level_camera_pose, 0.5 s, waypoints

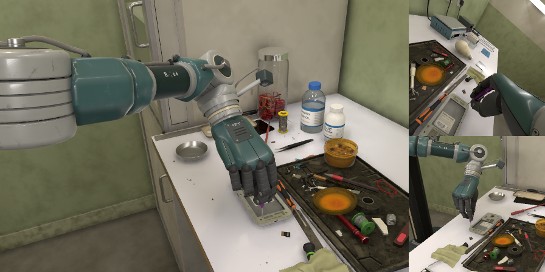R 65 383 467, 11 99 -9, 39 -13 -91, 0, tips 15 39 124, 24 55 126, 6 51 125, -10 41 61, -21 40 55. Camera 447, -4 49 87, 100 8 0
R516596367511599491539487409000t500500500i500500500m500500500r500500500l500500500

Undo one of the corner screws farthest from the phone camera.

R517596367500599487457488410000t500503499i499497499m500499500l501500500
